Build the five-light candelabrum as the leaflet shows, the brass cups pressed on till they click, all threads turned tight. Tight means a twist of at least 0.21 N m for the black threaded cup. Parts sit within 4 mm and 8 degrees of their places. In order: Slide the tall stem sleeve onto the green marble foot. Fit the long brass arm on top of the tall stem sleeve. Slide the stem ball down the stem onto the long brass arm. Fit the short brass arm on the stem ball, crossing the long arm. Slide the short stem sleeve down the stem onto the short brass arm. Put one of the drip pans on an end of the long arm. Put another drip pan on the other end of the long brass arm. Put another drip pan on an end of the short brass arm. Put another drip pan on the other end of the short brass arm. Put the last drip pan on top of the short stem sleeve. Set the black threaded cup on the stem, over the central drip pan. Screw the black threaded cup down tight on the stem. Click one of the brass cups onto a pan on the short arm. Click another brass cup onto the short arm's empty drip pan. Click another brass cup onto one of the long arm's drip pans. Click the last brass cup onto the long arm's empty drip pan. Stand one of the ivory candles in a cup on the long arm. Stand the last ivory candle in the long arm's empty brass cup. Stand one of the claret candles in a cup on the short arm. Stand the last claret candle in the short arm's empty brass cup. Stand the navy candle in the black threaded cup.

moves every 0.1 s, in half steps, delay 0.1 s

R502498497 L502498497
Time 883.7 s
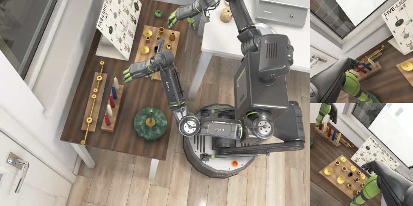C566 R548793482501600500400501508096t515488623i521606624m504606625r487607622l472604602e612782533 L496800416500600500600500492096t515512623i521394624m504394625r487393622l472396602e550793355

R502494497 L502494497
R501484498e500488500 L501484498e500486503
R501470498e502474501 L501472498e499474502
R502460497e502462501 L502460497e500462500
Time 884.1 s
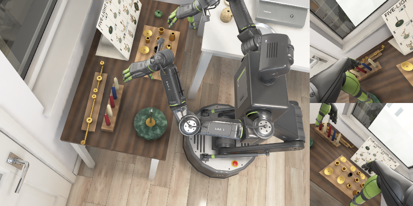C566 R548790483501600500400501508096t515488623i521606624m504606625r487607622l472604602e612779533 L496797416500600500600500492096t515512623i521394624m504394625r487393622l472396602e550790355

R502452497e498458499 L502452497e500456503
R502448497e497458498 L502448497e502452504
R502456497e498462499 L503456500e500460503
R503462500e502464501 L503460500e500464503
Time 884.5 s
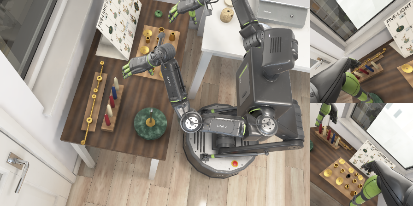C566 R548780482501600500400501508096t515488623i521606624m504606625r487607622l472604602e612769533 L496787416500600500600500492096t515512623i521394624m504394625r487393622l472396602e550780356

R501460498e502462501 L501460498e499462502
R501458498e500460500 L502458497e500460500
R502456497e500460500 L502458497e500460500
R502458497e500462500 L502458497e499460502
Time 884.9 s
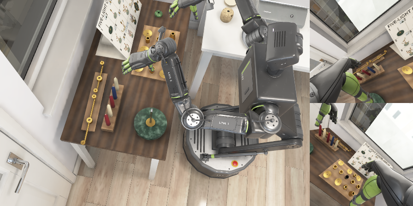C566 R548771482501600500400501508096t515488623i521606624m504606625r487607622l472604602e612761533 L496778416500600500600500492096t515512623i521394624m504394625r487393622l472396602e550771356

R502458497e500462500 L501458498e499460502
R501456498e500460500 L503456500e500458503
R503458500e502462501 L504460498e500462500
R504460498e502462501 L502460497e500462500
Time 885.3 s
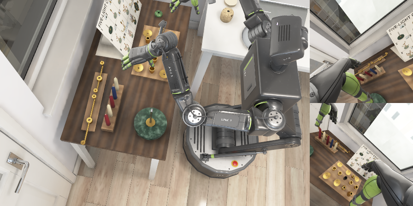C566 R548762483501600500400501508096t515488623i521606624m504606625r487607622l472604602e612752533 L496770417500600500600500492096t515512623i521394624m504394625r487393622l472396602e550762356

R502458497e502460501 L502458497e500460500
R502462497e502460501 L502460497e500462500
R502472497e503468502 L502472497e498470499
R502486497e503484502 L501486498
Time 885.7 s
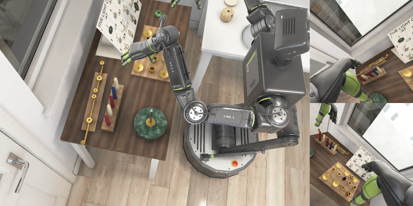C566 R548755482501600500400501508096t515488623i521606624m504606625r487607622l472604602e612743533 L496762416500600500600500492096t515512623i521394624m504394625r487393622l472396602e550754355

hold
L502498497
hold
R502494497
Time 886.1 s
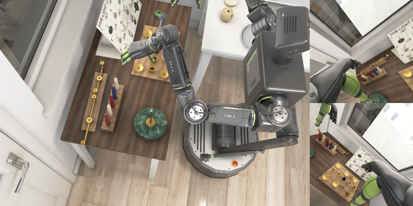C566 R548755482501600500400501508096t515488623i521606624m504606625r487607622l472604602e613743533 L496762417500600500600500492096t515512623i521394624m504394625r487393622l472396602e550754355

hold
B504502501
B513507503
B524514505
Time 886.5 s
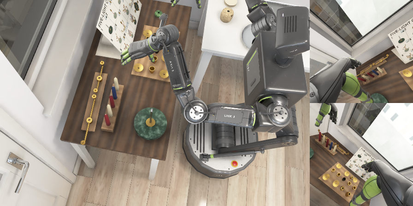C566 R546754482500600500400501508096t515488623i521606624m504606625r487607622l472604602e609743532 L495761416499600500600501492096t515512623i521394624m504394625r487393622l472396602e547754354

B534520507
B541525509
B547528510
B549529511
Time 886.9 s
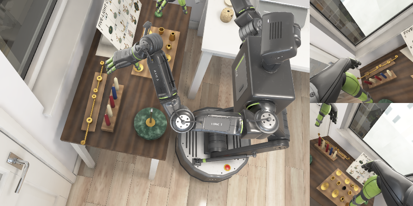C566 R528754471501600500400501505096t515488623i521606624m504606625r487607622l472604602e594743525 L478762404500600500600500494096t515512623i521394624m504394625r487393622l472396602e536754346

B549528511
B545526510
B539523508
B531518506
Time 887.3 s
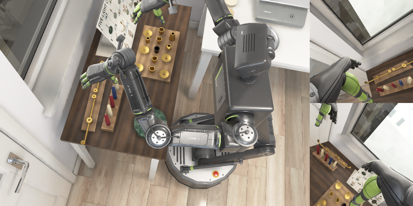C566 R502754456501600500400501502096t515488623i521606624m504606625r487607622l472604602e564743511 L454762387500600500600500498096t515512623i521394624m504394625r487393622l472396602e512754329

B521512505
B510506503
hold
hold
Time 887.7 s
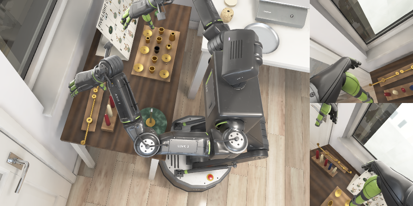C566 R495754451501600500400501501096t515488623i521606624m504606625r487607622l472604602e557743507 L448762382500600500600500499096t515512623i521394624m504394625r487393622l472396602e506754325

hold
hold
hold
hold
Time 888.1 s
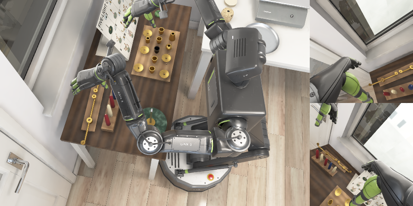C566 R496754452501600500400501501096t515488623i521606624m504606625r487607622l472604602e557743507 L449761383500600500600500498096t515512623i521394624m504394625r487393622l472396602e507754325

hold
hold
hold
hold
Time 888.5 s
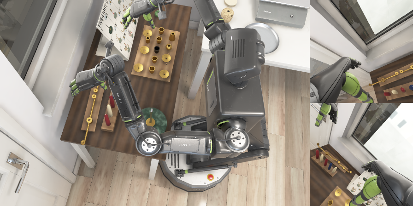C566 R496754452501600500400501501096t515488623i521606624m504606625r487607622l472604602e557743507 L449762382500600500600500499096t515512623i521394624m504394625r487393622l472396602e507754325

hold
Ri501500500r500487501l500497502
Ri502500500m501500500r500460494l502476507
Ri502500500m502500500r502440468l506444494 L502498497
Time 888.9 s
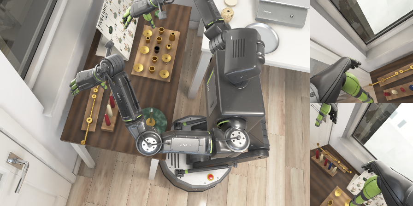C566 R496754452501600500400501501096t515488623i522605624m504606625r487588622l472596606e557743507 L449762382500600500600500498096t515512623i521394624m504394625r487393622l472396602e507754325

Rm502500500r503451451l507440465
Rr503477455l504464454
Rl501493468
Rr500500492l500501486
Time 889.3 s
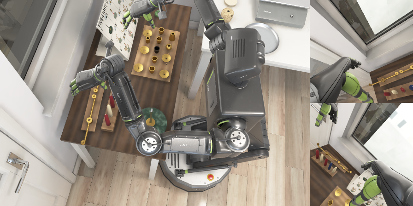C566 R496754452501600500400501501096t515488623i523606624m506606625r490540569l478538565e557743507 L449762382500600500600500498096t515512623i521394624m504394625r487393622l472396602e507754325

Rr500501497l501501495
R502498497
R503502492497500498500r500500499
R506506485491500496500
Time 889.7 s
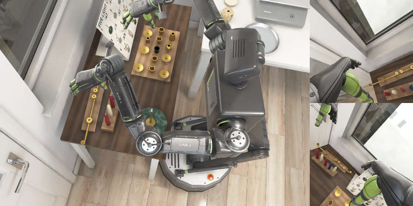C566 R496754452501600500400501501096t515488623i523606624m506606625r490541566l479539560e557743507 L449762382500600500600500498096t515512623i521394624m504394625r487393622l472396602e507754325

R508512479483502493500
R513516472477502488500
R515518466472504484500e506508505
R518518459467506481500e508508506
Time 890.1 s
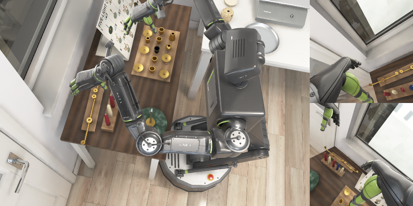C566 R498758445510598483401511502096t515488623i523606624m506606625r490540566l479539560e558745508 L449762382500600500600500499096t515512623i521394624m504394625r487393622l472396602e507754325

R523518452461508476500e510512507
R526516447454512471500e512510507
R529510444449516465500
R530502443444518458500
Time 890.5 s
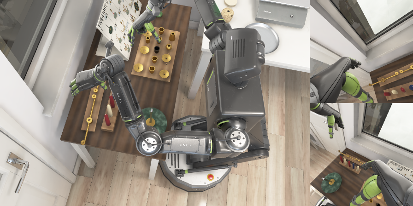C566 R503761435525586455405529504096t515488623i523606624m506606625r490540566l479539560e559746509 L449762382500600500600500498096t515512623i521394624m504394625r487393622l472396602e507754325

R528494441440522453500
R526484445438528447500e517514507
R520472450433532439500e521512508
R511462458432536430500e521516508
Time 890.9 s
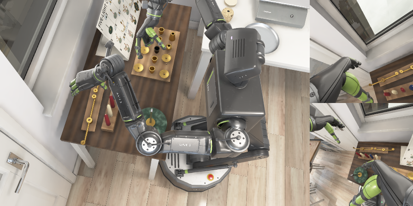C566 R510757420537535414427568497096t515488623i523606624m506606625r490540566l479539560e563751511 L449762382500600500600500498096t515512623i521394624m504394625r487393622l472396602e507754325

R498456469431538422500e518522509
R483450483430540416500e521520508
R468452499430542409500e524516508
R454460516431542402500e522520507
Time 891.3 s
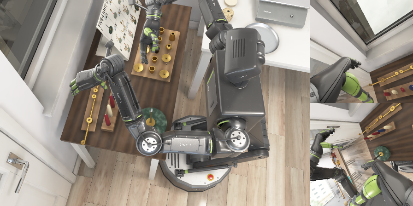C566 R505744415508469405476592468096t515488623i523606624m506606625r490540566l479539560e568755512 L449762382500600500600500498096t515512623i521394624m504394625r487393622l472396602e507754325

R439472532430542396500e525516506
R427490548428542392500
R422508562427542389500
R424534573426540388500
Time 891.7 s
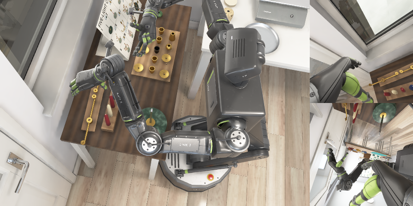C566 R486741427442446439525559424096t515488623i523606624m506606625r490540566l479539560e574758514 L449762382500600500600500498096t515512623i521394624m504394625r487393622l472396602e507754325

R429558579423538389500
R440580582425538390500
R454598583423536391500
R472614579424538394500
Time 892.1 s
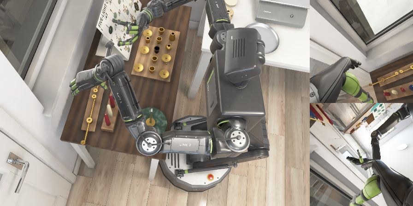C566 R472757445403486479522493403096t515488623i523606624m506606625r490540566l479539560e578760515 L449762382500600500600500498096t515512623i521394624m504394625r487393622l472396602e507754325

R489624572424538397500
R509624562425538403500
R524622552429540408500
R536610542434540414500
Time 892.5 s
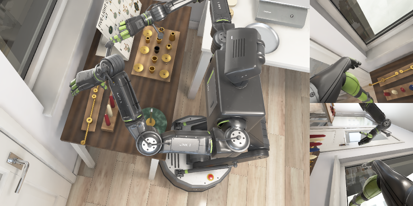C566 R472791462421561494460441429096t515488623i523606624m506606625r490540566l479539560e586761515 L449762382500600500600500498096t515512623i521394624m504394625r487393622l472396602e507754325

R545590533441540422500
R551570525449538430500e527508500 Le499500502
R554552515456532438500
R555540506463528443500
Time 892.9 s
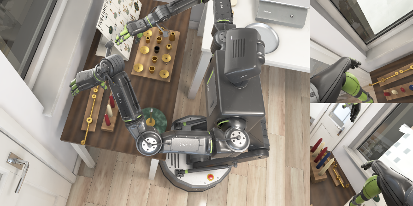C566 R484809468460589479416455470096t515488623i523606624m506606625r490540566l479539560e592762515 L449762382500600500600500498096t515512623i521394624m504394625r487393622l472396602e507754325

R556534499468524449500
R551524495470520456500
R546518492474516461500
R540512490479514467500
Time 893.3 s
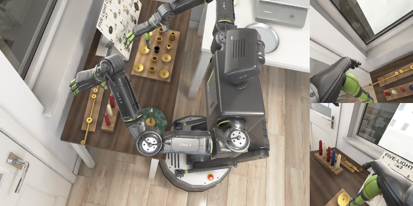C566 R496816467488592462402484492096t515488623i523606624m506606625r490540566l479539560e596762515 L449762382500600500600500498096t515512623i521394624m504394625r487393622l472396602e507754325

R534508490485510474500
R526504492488508479500
R518502493492504487500
R511500496495502494500e503508500 Le499500502
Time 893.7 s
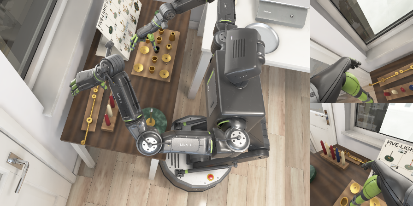C566 R502818465500589454400499499096t515488623i523606624m506606625r490540566l479539560e597762514 L449762382500600500600500498096t515512623i521394624m504394625r487393622l472396602e507754325

hold
hold
hold
hold
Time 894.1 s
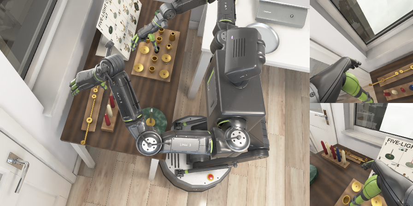C566 R503818465500588453400500499096t515488623i523606624m506606625r490540566l479539560e598763514 L449762382500600500600500498096t515512623i521394624m504394625r487393622l472396602e507754325

hold
hold
R504496495
R504494495
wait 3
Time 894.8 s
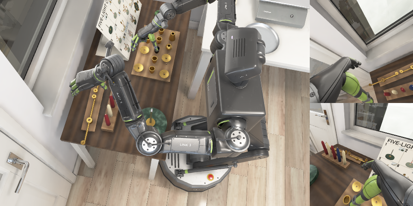C566 R503817465500588453400500499096t515488623i523606624m506606625r490540566l479539560e598763514 L449762382500600500600500499096t515512623i521394624m504394625r487393622l472396602e507754325

R517498517t500509501i500487501m500491500 L523498469500506500500e502500460
R535500540500498500500t500512501i500485501m500488500 L542498439500514500500e508494412
R552504558502496501500t500514501i500487500m500488500 L553496422500518500500e514500401
R562510568502496501500t500512500i501489500m500488500 L555494422500520500500e520508405
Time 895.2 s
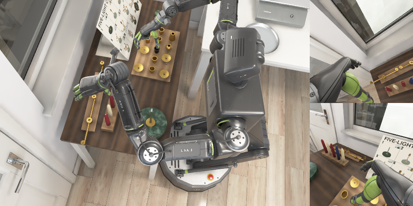C566 R509818473501588453400500498078t515500624i523591625m506595625r490540566l479539560e607764512 L456762372500600500600500490096t515512623i521394624m504394625r487393622l472396602e508754310

R565520577500496500500t500512500i501488500m500488500 L556498424501520498500e527504406
R564526579500496500500t500512500i500495500m500488500 L556498424501518498500e533502408
R560530577500496500500t500504500i500495500m500495500 L553498425500518500500
R561532575501494498500t500503500m500495500 L554500423500520500500
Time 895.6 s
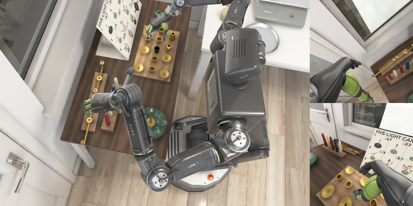C566 R523824491501588453400499496053t515513624i524581625m506581625r490540566l479539560e620767508 L468762356499600500597501476096t515512623i521394624m504394625r487393622l472396602e515756290

R563534573t500502500m500498500l500500499 L554500423500520497500
R561536572500496500500t501517498i499492499m500491498r500500498l500500498 L554498423500518497500
R558540573500496500500t500506499i499497499m500497499r500500499l500500499 L554498423500518500500
R555542568503496500500t500498500i500502500m500501500r500500501 L554498423500520500500
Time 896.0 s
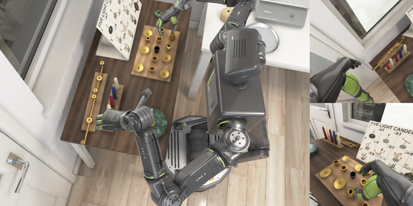C566 R535831505503588453400500493038t516522624i523575625m506575624r490540565l479539559e624770505 L478762341500600500593500464096t515512623i521394624m504394625r487393622l472396602e523759278

R540540547503496500500r500500501l500500501 L553498425498520499500
R521536525 L551498424498518499500
R507520510 L551500424501518498500
R502504501t500499500 L551500424501518498500
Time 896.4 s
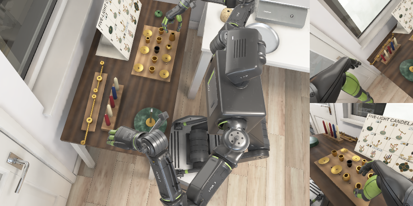C566 R542840514504588453400500491047t515516624i524578625m506578625r490540566l479539560e624774505 L491762323500600500586500449096t515512623i521394624m504394625r487393622l472396602e540763261

L553498422500518500500
R501498498 L553498425500518500500
L549500430498518499500
L543500438498516499500
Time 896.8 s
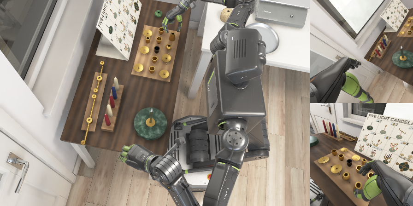C566 R542840514504589454400500491048t515516624i524578625m506578625r490540566l479539560e624774505 L502762307499600500578500438096t515512623i521394624m504394625r487393622l472396602e560764251

L526498462501510498500
hold
hold
hold
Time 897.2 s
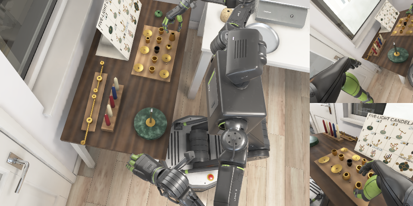C566 R543840514504589454400500491048t515516624i524578625m506578625r490540566l479539560e624774505 L506761302500600501575501434096t515512623i521394624m504394625r487393622l472396602e566762249

hold
hold
R498498499 L498500496
R497498500
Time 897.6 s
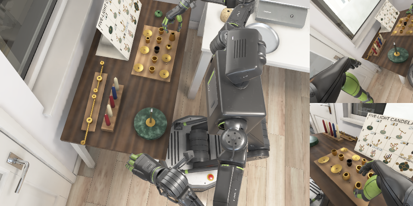C566 R542840514504589454400500491048t515516624i524578625m506578625r490540566l479539560e624774505 L506762302500600500576500434096t515512623i521394624m504394625r487393622l472396602e566763249

L498500496
hold
R498500499
hold
R501510498
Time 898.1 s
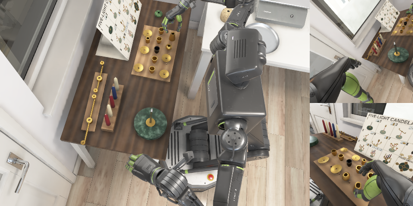C566 R542840514504589454400500491048t515516624i524578625m506578625r490540566l479539560e624774505 L506762302500600500576500435096t515512623i521394624m504394625r487393622l472396602e566762249

R506528499
R507540500
R503542500
R500532500
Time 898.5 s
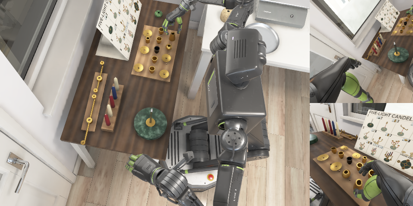C566 R543845514504589454400500491048t515516624i524578625m506578625r490540566l479539560e623776505 L506762302500600500576500435096t515512623i521394624m504394625r487393622l472396602e566762249

R498514499
R498502499
hold
hold
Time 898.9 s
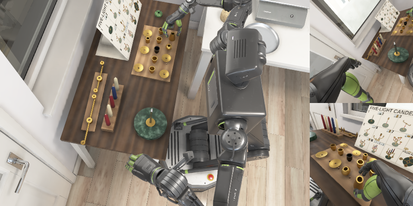C566 R543850515504589454400500491048t515516624i524578625m506578625r490540566l479539560e621777505 L506762302500600500576500435096t515512623i521394624m504394625r487393622l472396602e566762249

Rt500512500i500488500m500489500
hold
Rt500511500i500488500m500488500
Rm500495500
Rt500496500i500495500m500499500
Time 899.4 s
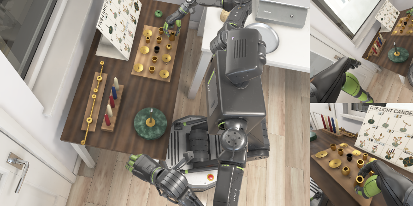C566 R543850515504589454400500491026t515526624i524567625m506567625r490540566l479539560e622777505 L506762302500600500576500435096t515512623i521394624m504394625r487393622l472396602e566762249

Rt500508498i499497499m500497499r500500499l500500499
Rt501519495i499493498m500492497r500500497l500500497
Rt502519495l501500497
R498484499t502518495i499492498m500491497r500500497
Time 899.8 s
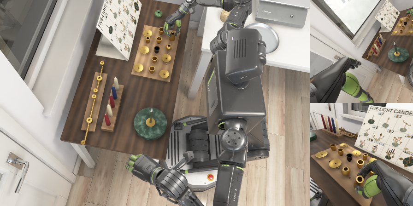C566 R543850514504589454400500491023t515527624i524564625m506566625r490540565l479539558e622777505 L505762302500600500576500435096t515512623i521394624m504394625r487393622l472396602e566762249

R500460497r500500497l501501498
R493442475500496500500t502518494i498490497m499490496r500500497l500500498
R484438441500490500500t502520494m499489496r500500497l500500498
R477442416500488500500t502522492i498489496m499488495r500500497l500500498
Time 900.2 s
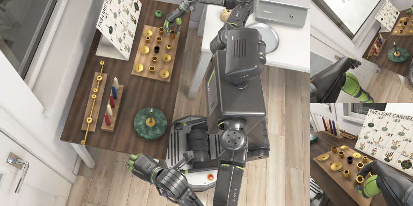C566 R542841511505589454401500489022t515528624i523564626m506566625r491540561l479540555e625773505 L505762302500600500576500435096t515512623i521394624m504394625r487393622l472396602e566763249

R477450406500486500500t502525492i499488496m500487495l500501498
R476454405500486500500r500501498l500501498
R474454404498486499500l500501498e494488505
R474454404497486500500r499501499
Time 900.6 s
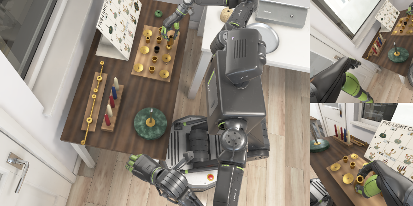C566 R538832493509589455402500480021t515528624i524563625m506565625r491540558l479540553e626769505 L506762302500600500576500435096t515512623i521394624m504394625r487393622l472396602e566763249

R476456405499486502500
R476458405500486500500r499501499l500501499
R474456404500484500500
R474456404500484500500
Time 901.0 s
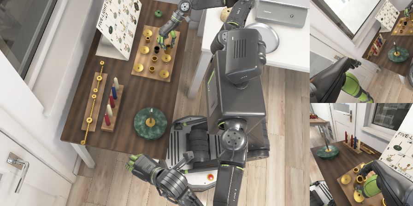C566 R532822469515589456405500468021t515528624i524563625m506566625r490541557l478542551e619765508 L506762302500600500576500435096t515512623i521394624m504394625r487393622l472396602e566763249

R476458405500486500500r500502499e445498521
R476458405498486499500
R476456405497486500500
R476458405499486502500 L500500500
